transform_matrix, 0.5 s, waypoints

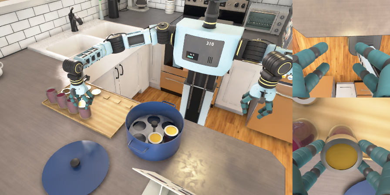R 540 -463 99, 1 0 -100, -15 99 0, 47, tips 19 -31 130, 19 32 130, -19 32 130, -19 -31 131. L 327 301 220, 0 0 -100, -5 -100 0, 38, tips 18 27 131, 19 -27 131, -19 -27 131, -19 27 131. Base. Camera 1036 180 754, -68 -36 -64, -48 88 1
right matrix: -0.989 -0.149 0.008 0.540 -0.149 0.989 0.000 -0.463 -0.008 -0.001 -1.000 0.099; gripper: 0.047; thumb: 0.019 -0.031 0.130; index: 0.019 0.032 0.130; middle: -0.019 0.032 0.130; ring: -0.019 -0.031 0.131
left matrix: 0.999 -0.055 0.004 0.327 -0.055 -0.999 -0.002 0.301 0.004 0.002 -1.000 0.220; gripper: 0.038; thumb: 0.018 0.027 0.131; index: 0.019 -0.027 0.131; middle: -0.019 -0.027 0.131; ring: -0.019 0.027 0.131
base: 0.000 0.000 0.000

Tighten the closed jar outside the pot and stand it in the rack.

right matrix: -0.974 -0.226 0.008 0.543 -0.226 0.974 0.000 -0.466 -0.008 -0.002 -1.000 0.096; gripper: 0.032; thumb: 0.019 -0.002 0.120; index: 0.019 -0.011 0.112; middle: -0.019 -0.010 0.112; ring: -0.019 0.011 0.112
left matrix: 0.999 -0.055 0.002 0.330 -0.055 -0.999 0.001 0.298 0.002 -0.001 -1.000 0.220; index: 0.019 -0.028 0.131
